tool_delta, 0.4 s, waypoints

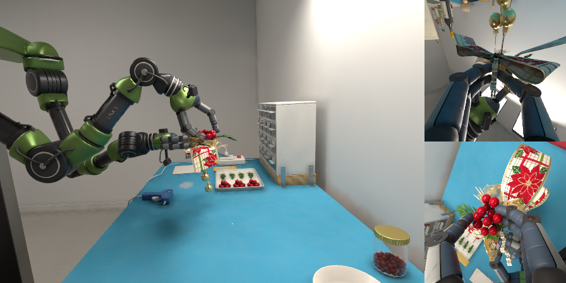R -31 91 663, 42 90 -11, -76 28 -59, 40, tips 0 -47 145, 12 9 146, -12 12 148. L -78 113 703, 78 -6 -62, 62 -2 78, 1, tips 0 9 145, 12 -10 147, -12 -9 147. Camera 364, -1 17 99, 100 6 0

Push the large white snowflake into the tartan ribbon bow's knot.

R500500500500500500485t500513499i500494497m500488495 L502499500500500500499t500479489i500517492m500518491
